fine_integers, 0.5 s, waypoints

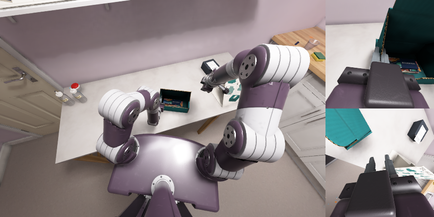R 505 -188 260, 45 0 -89, 85 -31 43, 30. L 483 99 105, 97 -4 -25, -5 -100 -4, 6. Base. Camera 5 8 846, 46 7 -88, 14 -99 0
50541,-18832,26027,22737,16573,5480,3009,48310,9894,10491,24849,-1035,19164,609,0,0,0

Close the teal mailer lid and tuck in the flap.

50575,-8024,27030,22098,20398,3166,3009,48318,9884,10438,24842,-1037,19132,0,-4,-1,0
